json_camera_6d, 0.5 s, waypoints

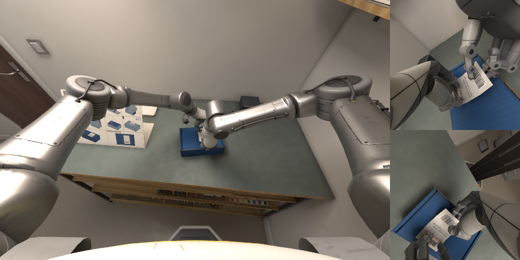R 57 45 736, -23 1 97, 9 100 1, 16, tips 16 34 134, 26 67 135, 7 67 135, -11 43 71. L 45 -2 799, -1 64 77, -98 14 -13, 23, tips 15 -31 134, 25 -70 135, 7 -70 135, -11 -43 71. Base. Head 0 50. Camera 702, 0 -63 -77
{"right": {"position": [0.057, 0.045, 0.736], "rotation": [0.969, -0.090, 0.229, 0.090, 0.996, 0.009], "gripper": 0.016, "thumb": [0.016, 0.034, 0.134], "index": [0.026, 0.067, 0.135], "middle": [0.007, 0.067, 0.135], "ring": [-0.011, 0.043, 0.071]}, "left": {"position": [0.045, -0.002, 0.799], "rotation": [0.194, 0.759, -0.622, -0.981, 0.142, -0.133], "gripper": 0.023, "thumb": [0.015, -0.031, 0.134], "index": [0.025, -0.070, 0.135], "middle": [0.007, -0.070, 0.135], "ring": [-0.011, -0.043, 0.071]}, "base": [0.000, 0.000, 0.000], "head": [0.000, 0.880]}

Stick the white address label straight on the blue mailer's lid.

{"right": {"position": [0.061, 0.070, 0.713], "rotation": [0.976, -0.092, 0.199, 0.084, 0.995, 0.047], "gripper": 0.017, "thumb": [0.016, 0.034, 0.134], "index": [0.026, 0.067, 0.135], "middle": [0.007, 0.068, 0.135], "ring": [-0.011, 0.044, 0.071]}, "left": {"position": [0.043, 0.002, 0.803], "rotation": [0.194, 0.757, -0.624, -0.981, 0.135, -0.141], "gripper": 0.026, "thumb": [0.016, -0.031, 0.135], "index": [0.026, -0.072, 0.136], "middle": [0.006, -0.073, 0.137], "ring": [-0.011, -0.043, 0.072]}, "base": [0.000, 0.000, 0.000], "head": [0.000, 0.880]}
